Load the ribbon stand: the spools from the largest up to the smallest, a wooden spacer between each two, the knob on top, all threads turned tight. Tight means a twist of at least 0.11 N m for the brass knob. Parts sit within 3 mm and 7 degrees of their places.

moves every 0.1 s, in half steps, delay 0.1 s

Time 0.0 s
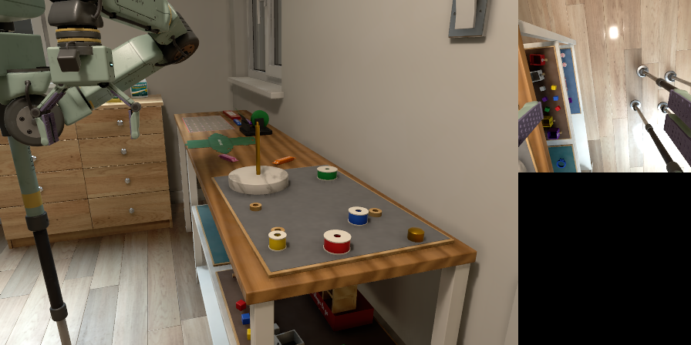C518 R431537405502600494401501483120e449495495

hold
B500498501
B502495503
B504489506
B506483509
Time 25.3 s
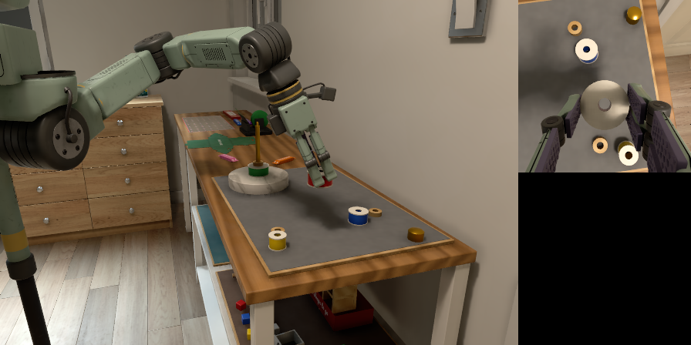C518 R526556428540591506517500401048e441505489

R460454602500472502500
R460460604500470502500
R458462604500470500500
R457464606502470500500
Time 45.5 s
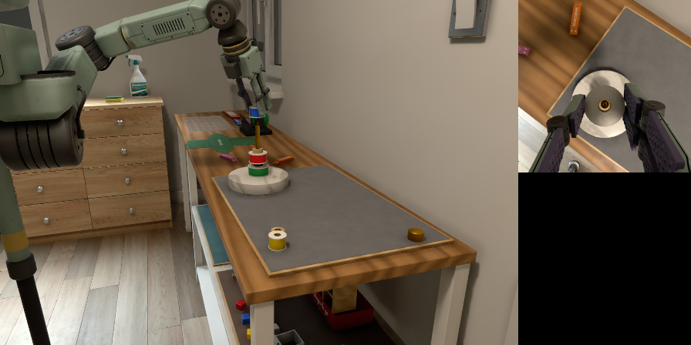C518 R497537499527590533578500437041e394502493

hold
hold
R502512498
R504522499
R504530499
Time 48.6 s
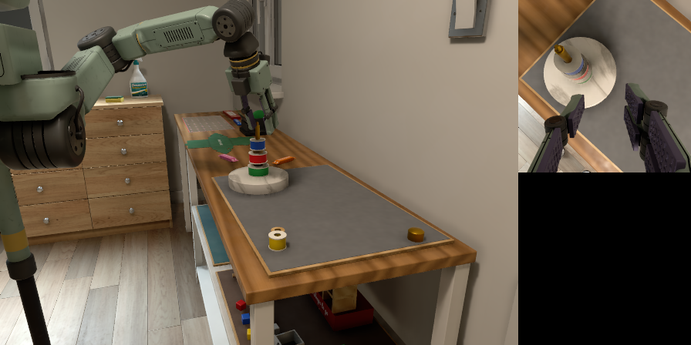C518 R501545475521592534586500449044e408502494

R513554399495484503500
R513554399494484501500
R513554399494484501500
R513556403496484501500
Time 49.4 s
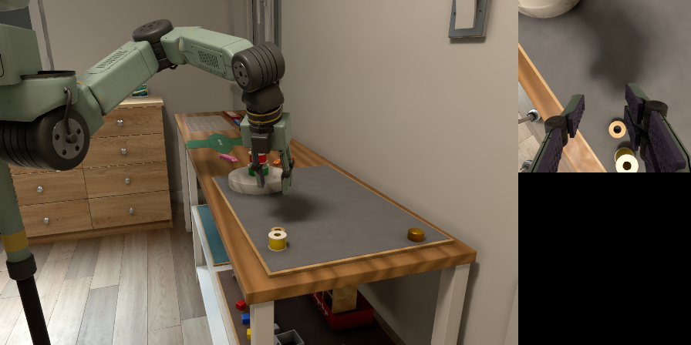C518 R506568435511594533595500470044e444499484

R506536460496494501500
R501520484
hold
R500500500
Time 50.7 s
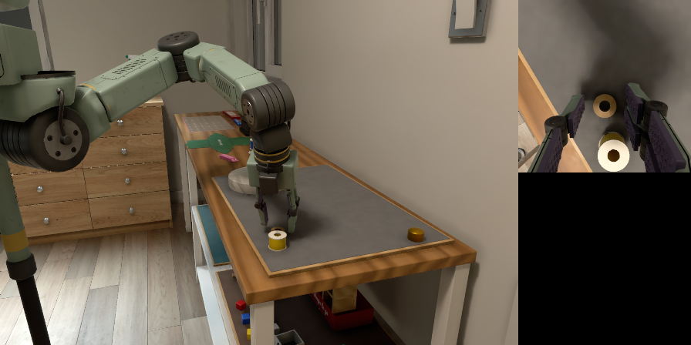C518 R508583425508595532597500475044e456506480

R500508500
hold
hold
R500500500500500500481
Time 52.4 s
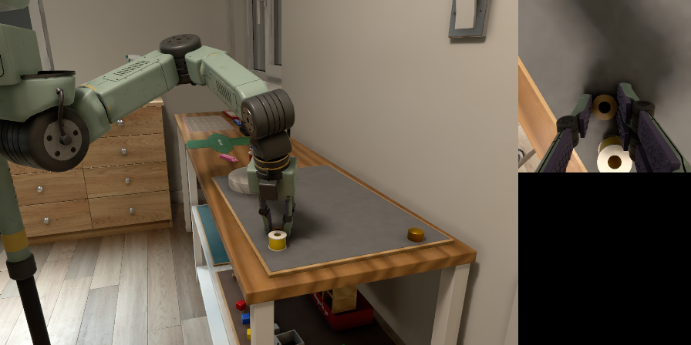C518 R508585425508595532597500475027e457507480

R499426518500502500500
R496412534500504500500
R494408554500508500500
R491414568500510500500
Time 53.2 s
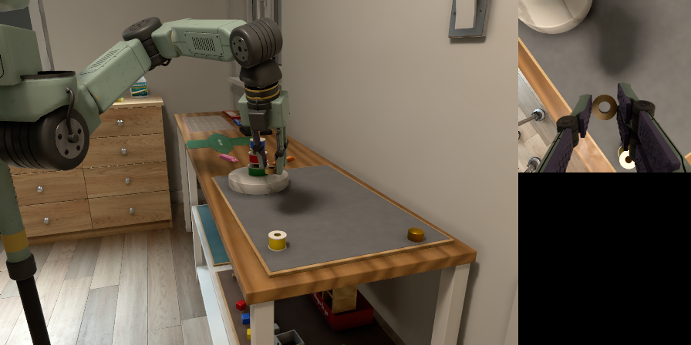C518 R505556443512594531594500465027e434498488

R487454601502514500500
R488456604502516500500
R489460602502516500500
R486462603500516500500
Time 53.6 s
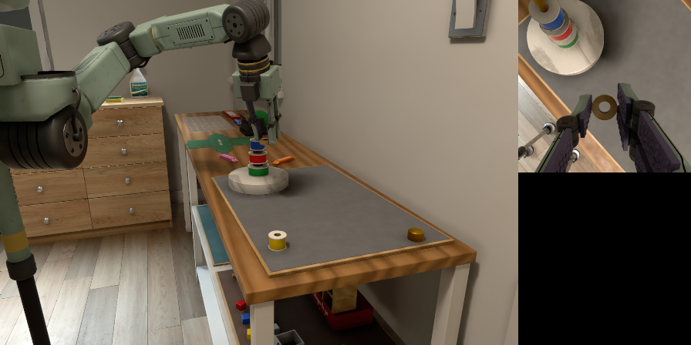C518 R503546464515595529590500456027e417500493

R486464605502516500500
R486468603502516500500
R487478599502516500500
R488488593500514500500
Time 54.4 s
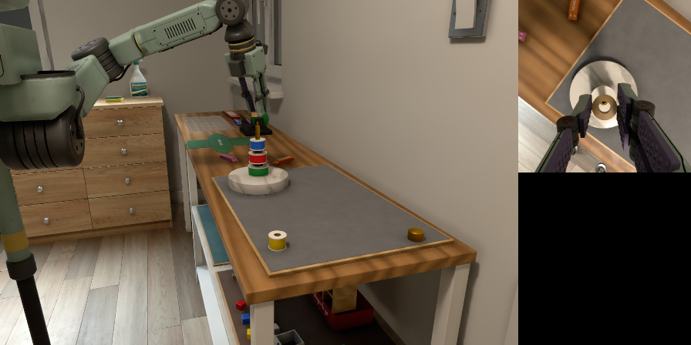C518 R498538499520595525579500439027e401509496

hold
R500500498
R500502498
R502512498
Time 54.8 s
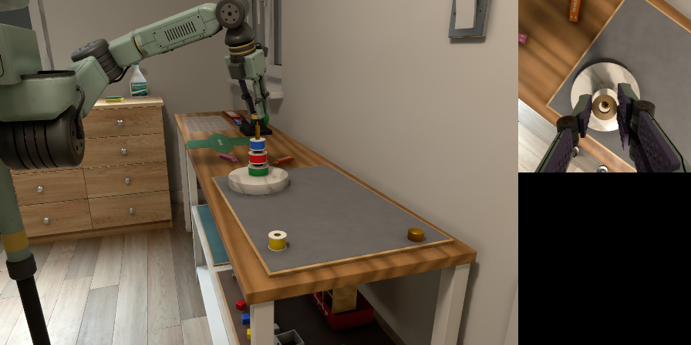C518 R498539500520594526579500439027e401509497

R503522496
R502530498
R500534498
R500544500
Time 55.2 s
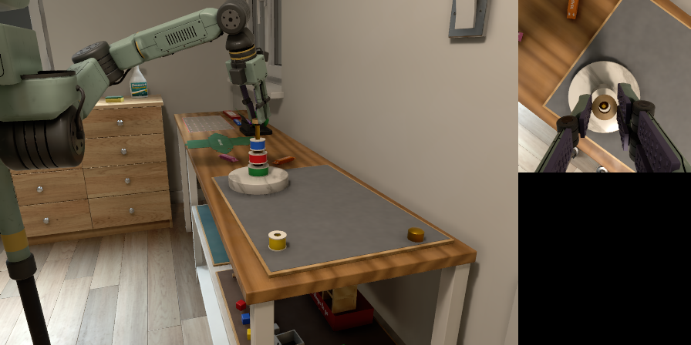C518 R498543499520594526579500439027e401510497

R500550500
R500540500
R500524500500500500513
R500508500
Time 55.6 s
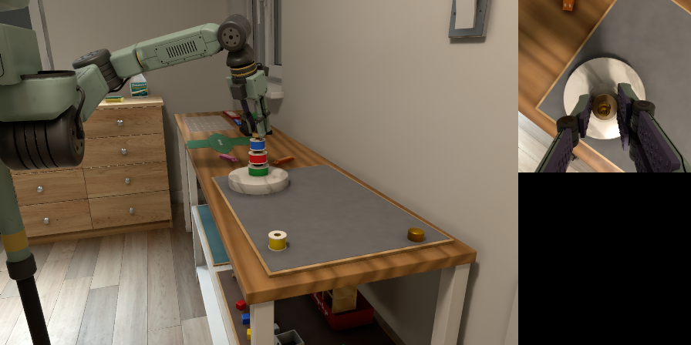C518 R498552499520594526579500439027e399515498

R500502500
hold
hold
hold
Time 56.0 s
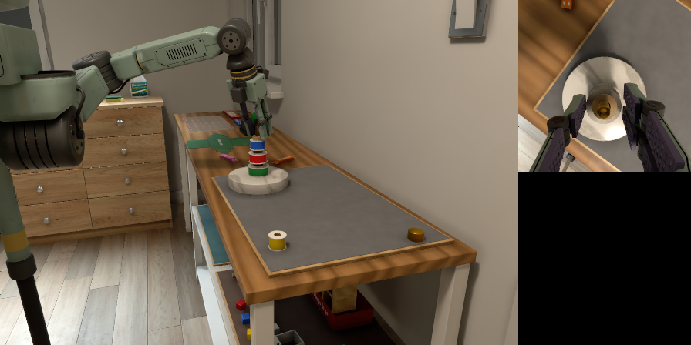C518 R498553499520594526579500439040e399515498

R500478500500500500510
R500454500
R500438498
R500440492498504500500
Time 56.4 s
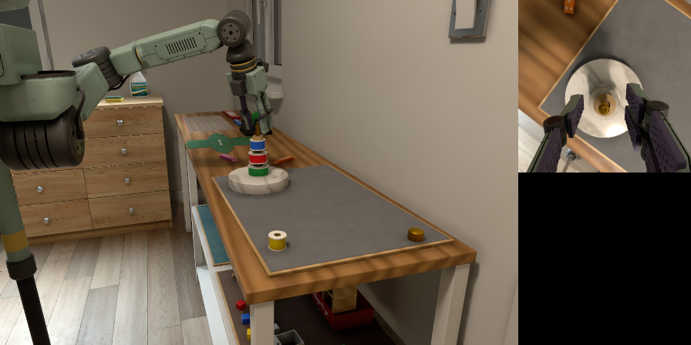C518 R498547499520594526579500439049e400513498

R503460474500514500500
R505482452500524498500
R507504430500532498500
R507516420500536498500
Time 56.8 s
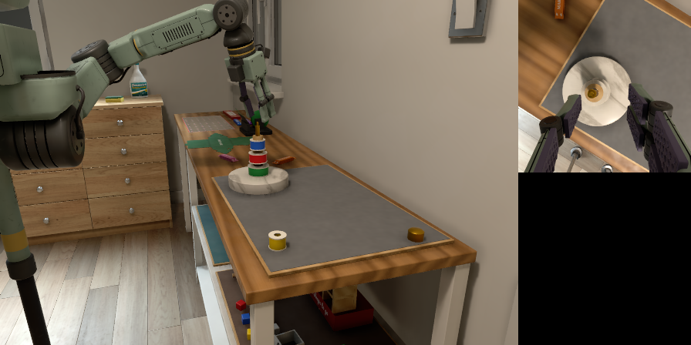C518 R499540493524594524572500430050e401509497

R508524414500540498500e509526508
R508526416500540500500e515528509
R508528414498542500500
R508530416498540500500
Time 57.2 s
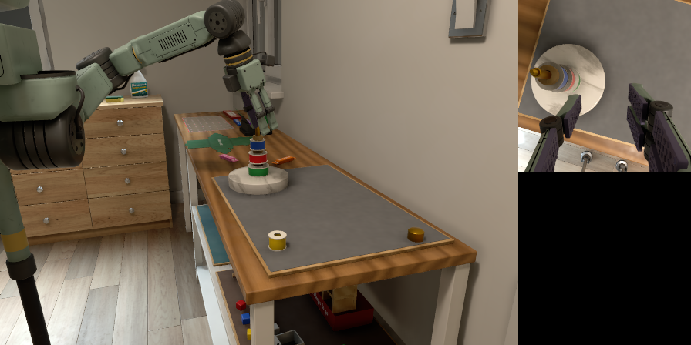C518 R501545475530594517550500413050e402514498

R506532414498540498500
R508532416500540498500
R508530416500540498500
R508532414500540500500
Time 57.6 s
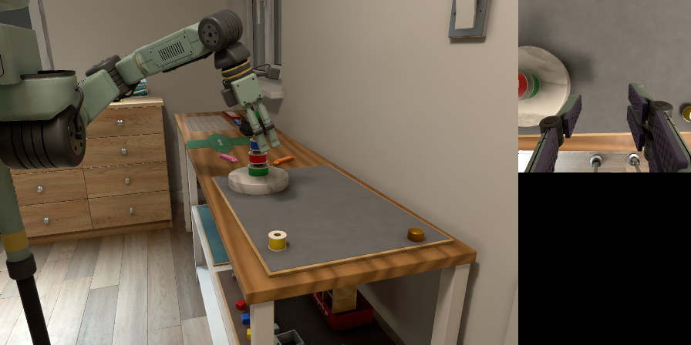C518 R502551458535594508523500403050e407519499

R507532412500540500500
R506532414498540498500
R508532416498540498500
R508534414498540500500
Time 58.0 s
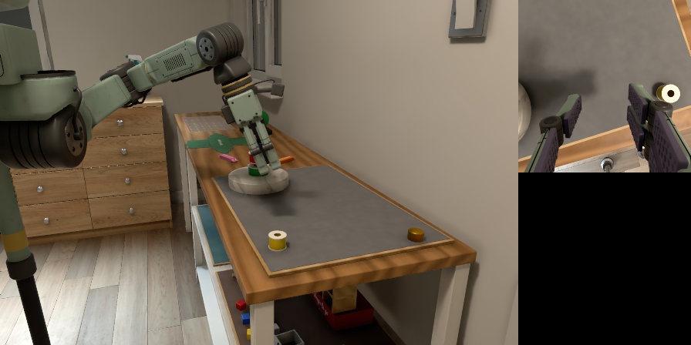C518 R504558440536593498495500400050e415522500

R508534416500540500500
R506534418500540498500e556528492
R505536420498538498500
R504540423498536498500
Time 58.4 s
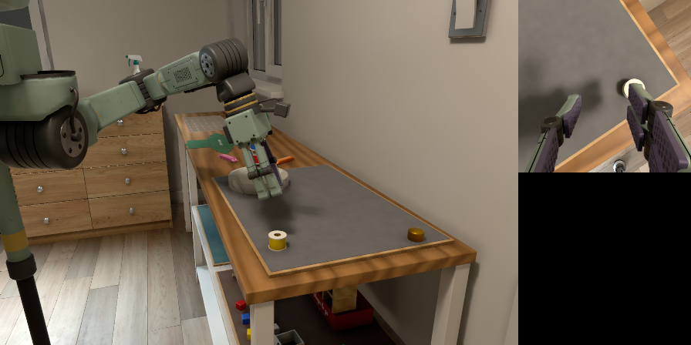C518 R505565423535593488467500406050e426526498

R504534446500526498500
R502528466500516500500
R501516484
R501506496498502500500
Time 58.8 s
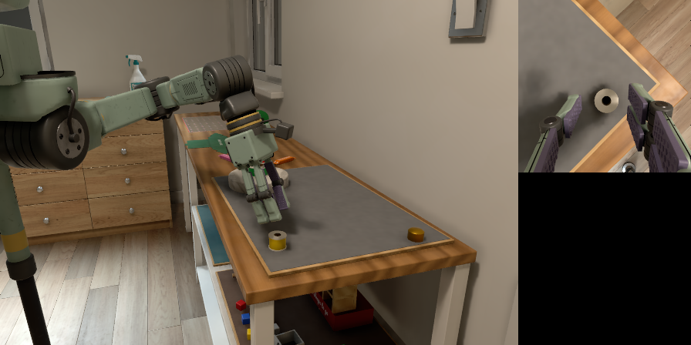C518 R506571412533593482452500412050e435531496

hold
hold
R500520500
R500540500
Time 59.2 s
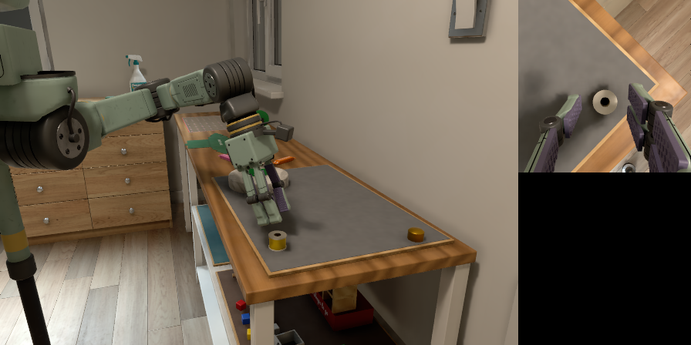C518 R506572412533593482451500413050e435532496

R500550500
R500548500
R500538500
R500524500
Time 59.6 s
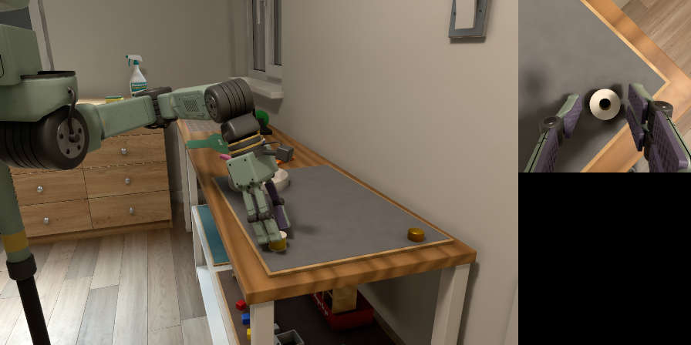C518 R506582412533593482451500413050e434536497

hold
hold
hold
R500500500500500500480
hold
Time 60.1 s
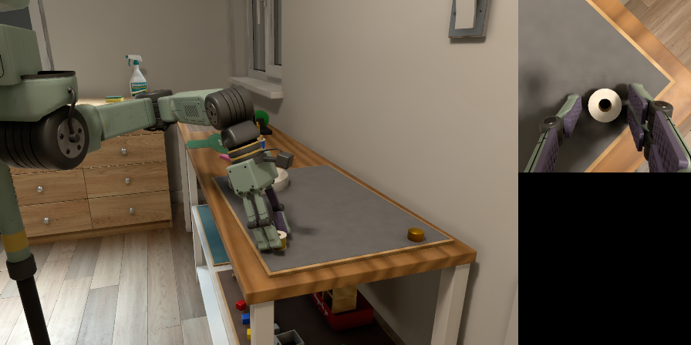C518 R506584412533593482452500413050e434538497

hold
hold
hold
hold
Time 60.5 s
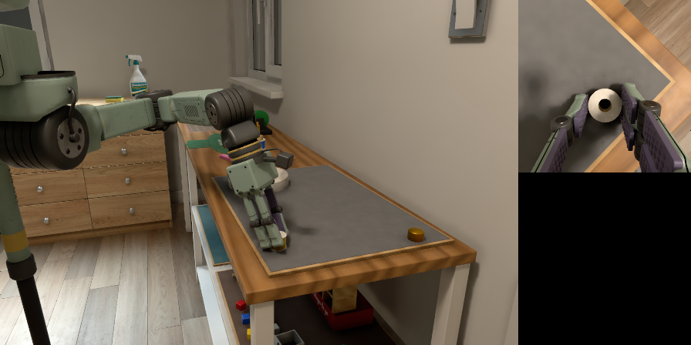C518 R506584412533593482451500413033e434538497

hold
R500500500500500500497
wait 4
R499482506500498500500
R499464516500494500500
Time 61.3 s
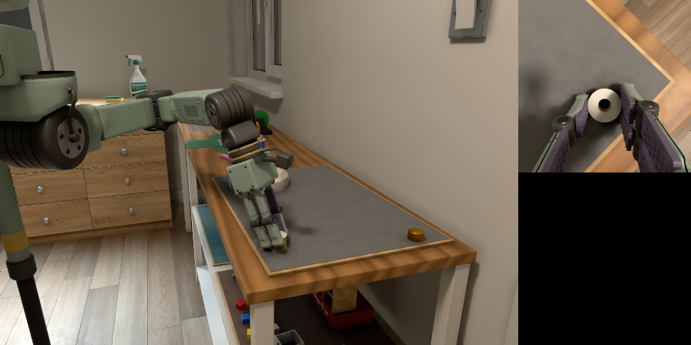C518 R506584412533593482452500413033e434538497

R497446538500488500500
R495438558500480500500
R494436576500474500500
R492440584500470500500
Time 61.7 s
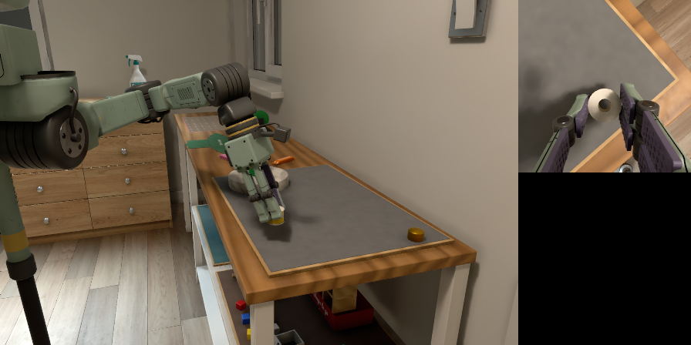C518 R505572421535593485461500408033e428533498

R491444590500468502500
R491446590502466502500e446480506
R492446596502464500500e444480504
R492450596502466500500
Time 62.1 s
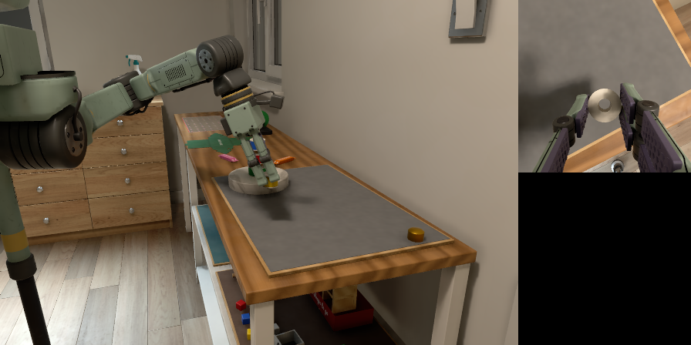C518 R503560440537593494483500401033e416528500

R490452596500466500500
R491450598500466500500
R490450596502466500500
R490452594502466500500
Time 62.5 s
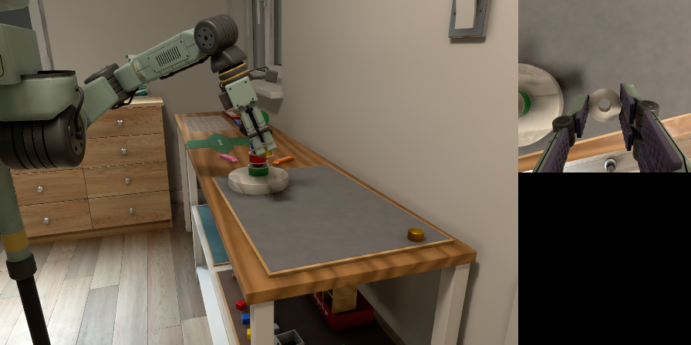C518 R501550459538593502507499400033e405524500

R489452598500464500500
R491454598500464500500
R491458598502464500500
R492462596502466500500
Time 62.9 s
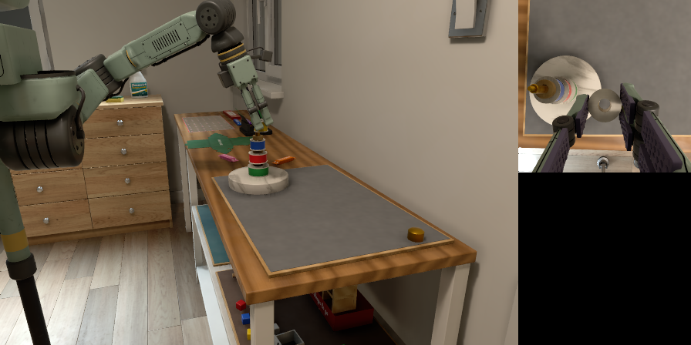C518 R499540479535593511532499405033e398518499

R491472590502468500500
R491484580500472500500
R494502554502480500500
R496514530502488500500
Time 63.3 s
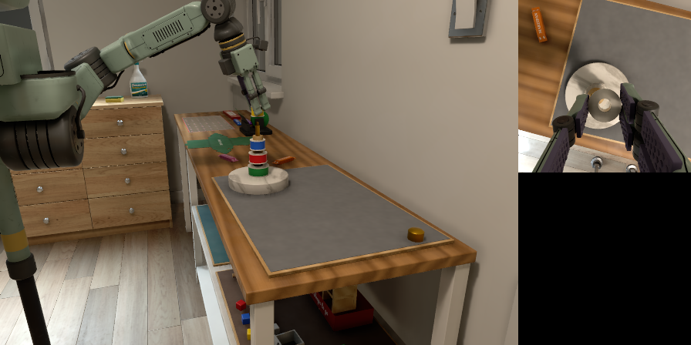C518 R497536497532593518551499414033e395514497

R500514510
hold
hold
hold
R500512498
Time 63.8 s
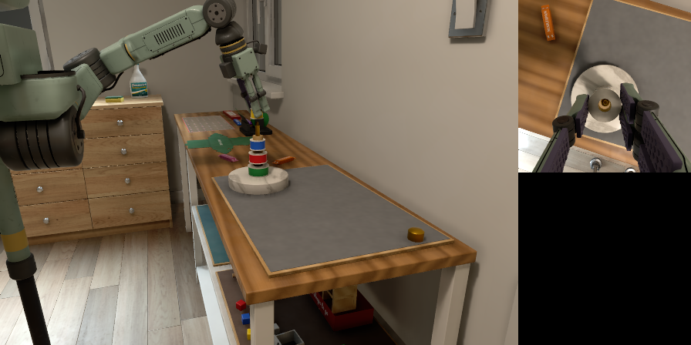C518 R497538499531593520554500416033e395514497

R502522498
R502530498
R500530500
R500534500
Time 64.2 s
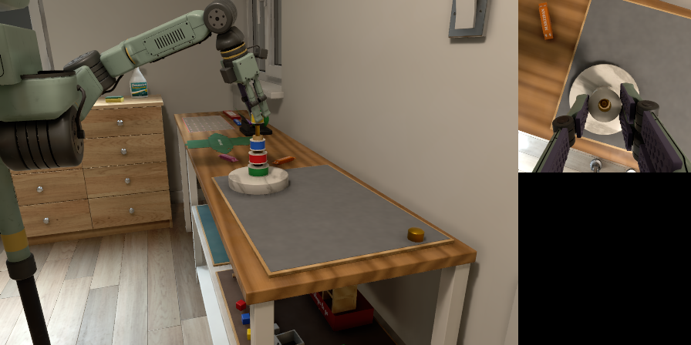C518 R498541499531593520554500416033e394516498

R500538500e495528505
R500530500
R500520500500500500513
R500508500
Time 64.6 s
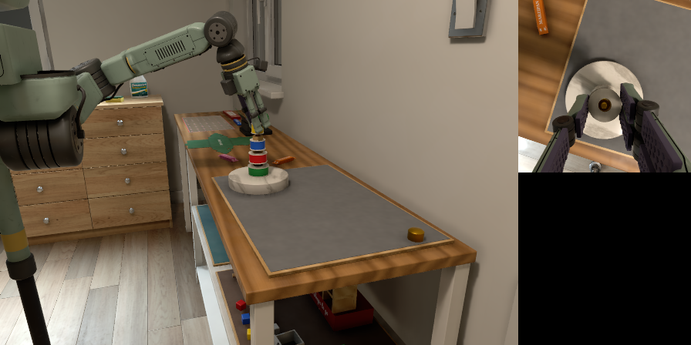C518 R498548499531593520554500416033e394520499

hold
hold
hold
hold
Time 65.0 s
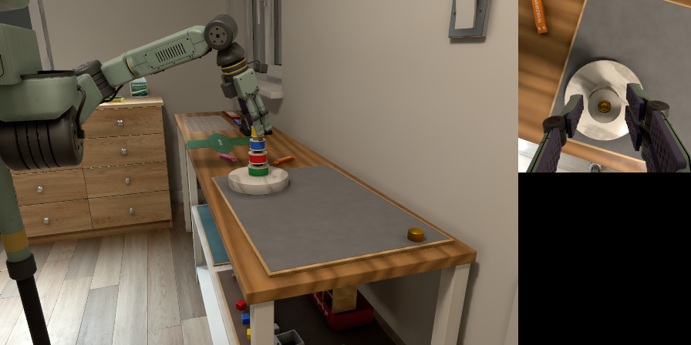C518 R498549499531593520554500416046e393521499

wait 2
R500478500
R500454500
R500440498
R505444493498498500500
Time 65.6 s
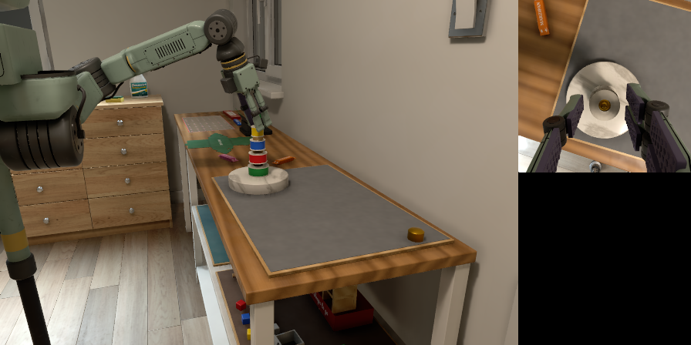C518 R497545499531593520554500416046e394519498

R523464474498492502500
R545484454495484503500
R563508435493478505500
R573522424491476504500
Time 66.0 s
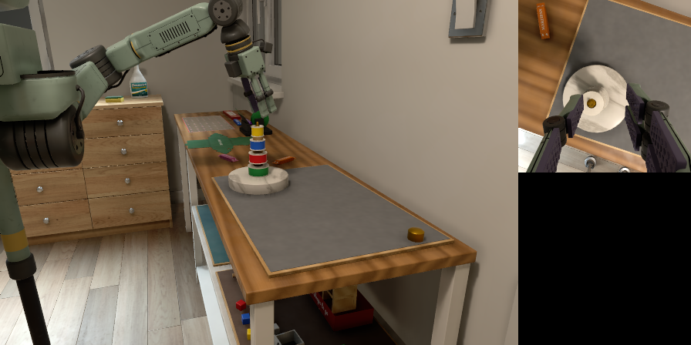C518 R502537494529593520558499419046e401512497

R577530419489474506500
R575532419491474506500
R575536417491474504500
R575536419491474504500
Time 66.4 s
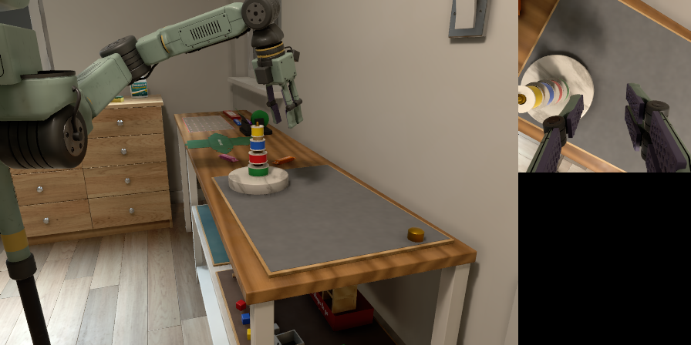C518 R517542478521596518572497431046e421507495

R576538421489474504500e606508469
R576538421489474504500
R577540419489474504500
R574536421491476504500
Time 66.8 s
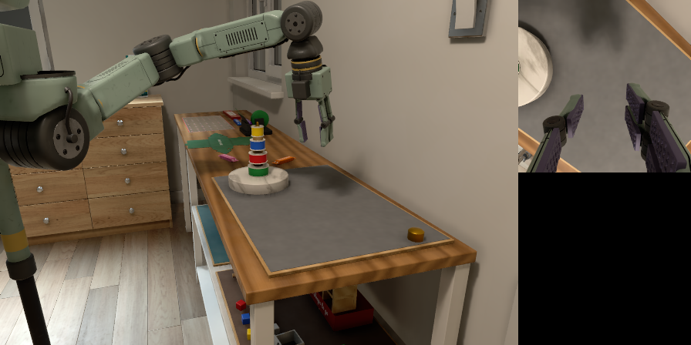C518 R533550462514598515584496446046e443507489

R575538419491476504500
R577538419491474504500
R574538421491474504500
R574538421489474504500
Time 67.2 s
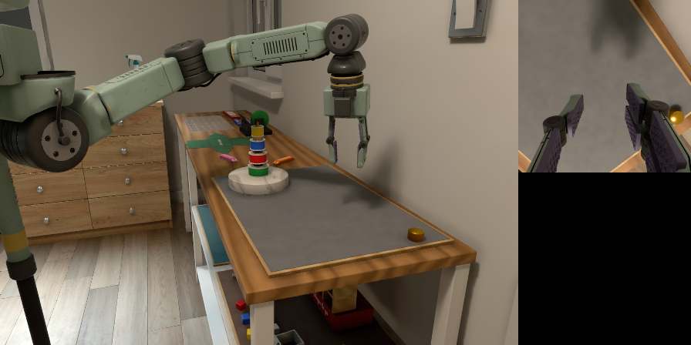C518 R548558445508599511593497462046e462510477

R576540421489474504500
R574542422491476502500
R572544424491478502500
R566542433491478502500
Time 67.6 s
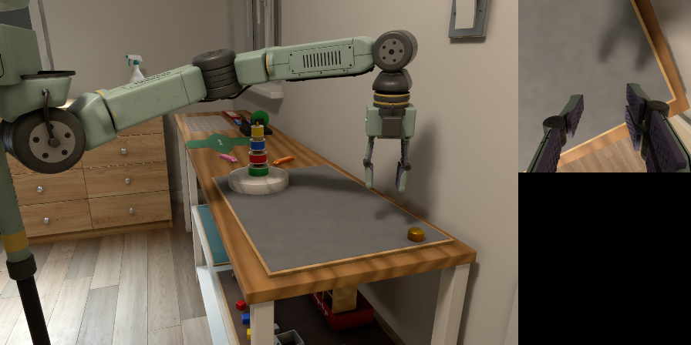C518 R563566429502600505598499480046e479515461

R551538449493482503500
R530532469496490499500
R512518488498496498500
hold
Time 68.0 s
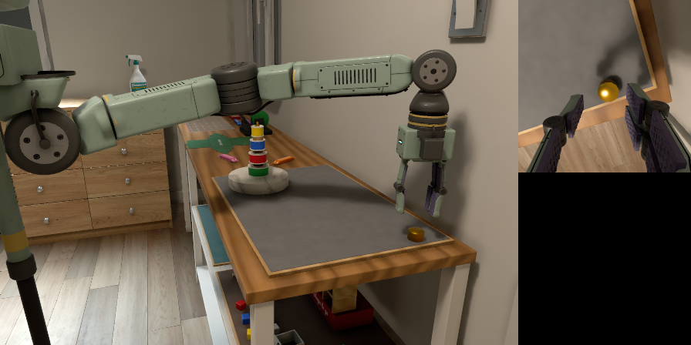C518 R574574418499600500600501492046e489521447

hold
hold
R502518500
R502536500
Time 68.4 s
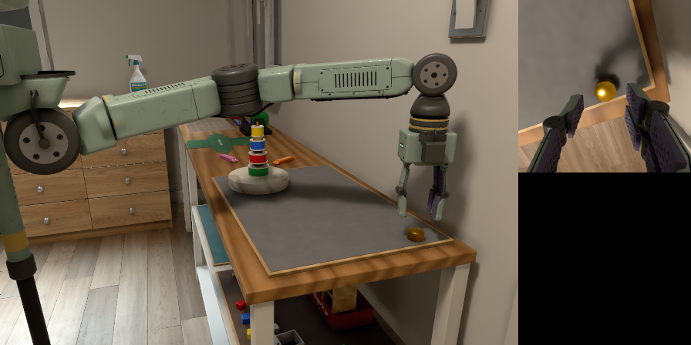C518 R574575417500600500600500493046e489521447

R502550500
R500548502
R500534502
R500522502
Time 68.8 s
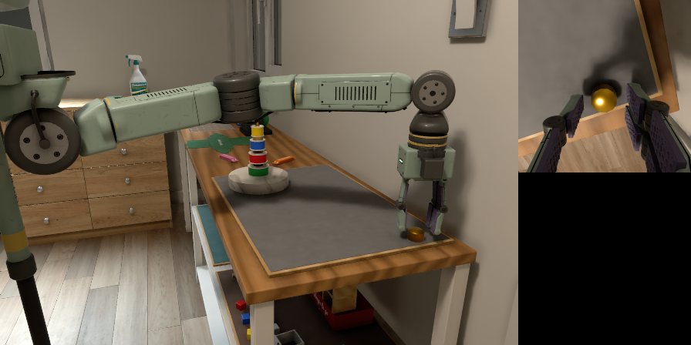C518 R574583417500600500600500493046e489525448

hold
hold
hold
R500500500500500500480
hold
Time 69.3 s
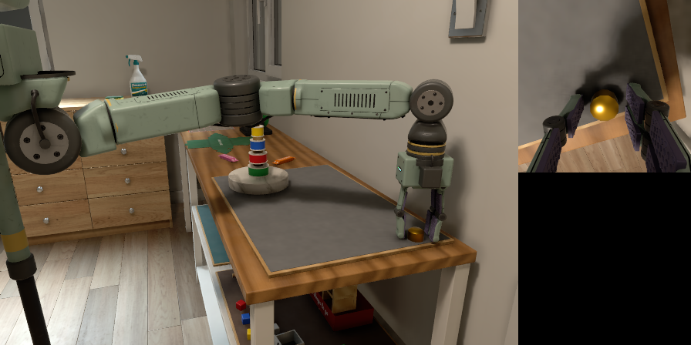C518 R574586418500600500600500493046e489527448

hold
hold
hold
hold
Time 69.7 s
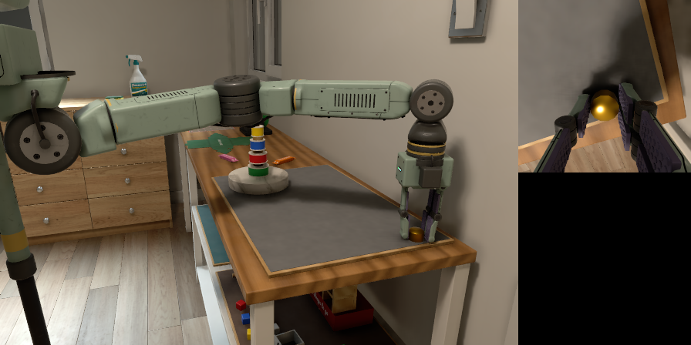C518 R574586418500600500600500493029e489527448

hold
hold
R493482507500498500500
R482464517500492500500
R464446540500484500500
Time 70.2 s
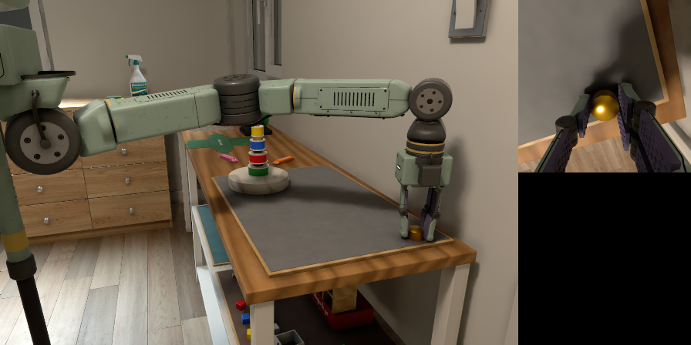C518 R573584419500600500600500494029e489526449

R448444557500476500500
R437442572500470500500e446474579
R431444574500468502500e438474578
R426446579500466502500
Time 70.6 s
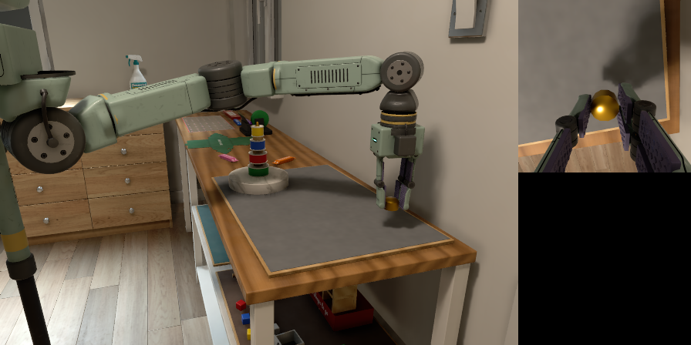C518 R563572430501600501599499511029e480520461

R426450578500468502500
R426450579500466502500
R428452578498466502500
R428452578498466502500
